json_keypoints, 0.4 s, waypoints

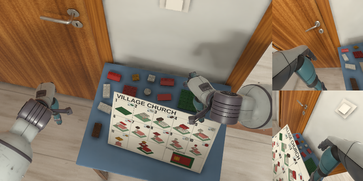R 580 -155 326, 0 0 -100, 100 0 0, 119, tips 21 -14 152, 30 130 154, 6 130 155. L 731 339 277, 0 -3 -100, -100 3 0, 77, tips 22 11 152, 22 -118 156, 8 -54 93. Base. Camera 227 138 1449, 37 -8 -93, -28 -96 -2
{"right": {"points": [580.0, -154.5, 445.8, 510.6, -154.6, 325.8, 649.6, -154.7, 325.9], "thumb": [21.3, -13.6, 151.9], "index": [29.9, 129.6, 153.6], "middle": [5.7, 130.3, 154.5]}, "left": {"points": [731.9, 342.4, 397.0, 682.8, 340.5, 277.2, 780.1, 337.7, 276.9], "thumb": [21.6, 11.4, 152.4], "index": [22.0, -118.5, 156.0], "middle": [8.4, -54.5, 93.2]}, "base": [0.0, 0.0, 0.000]}

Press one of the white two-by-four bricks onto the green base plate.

{"right": {"points": [581.0, -154.9, 445.4, 511.5, -154.9, 325.4, 650.5, -154.9, 325.4]}, "left": {"points": [772.4, 293.6, 329.3, 732.6, 284.4, 210.2, 808.7, 275.7, 210.0], "thumb": [21.7, -6.2, 153.2], "index": [21.6, -109.3, 154.6], "middle": [8.3, -54.2, 93.7]}, "base": [0.1, 0.1, 0.000]}
